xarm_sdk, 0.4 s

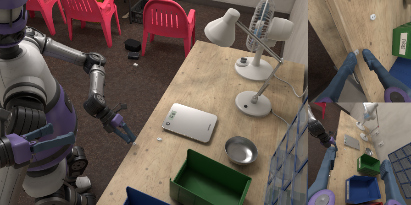R 152 -404 1286, 87 36 -33, 48 -79 38, 100. L 374 -225 930, 50 -51 -70, 49 -50 71, 15. Camera 241 -880 1823, 24 66 -71, 94 -35 -1
right.set_servo_cartesian([152.4, -404.0, 1286.2, 130.9, -59.4, 76.0])
right.set_gripper_position(850)
left.set_servo_cartesian([374.2, -224.9, 929.8, 134.7, 0.0, 44.5])
left.set_gripper_position(127)

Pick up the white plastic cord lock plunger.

right.set_servo_cartesian([152.4, -403.6, 1286.3, 130.9, -59.3, 76.0])
left.set_servo_cartesian([383.6, -222.5, 914.3, 134.8, 0.0, 44.4])
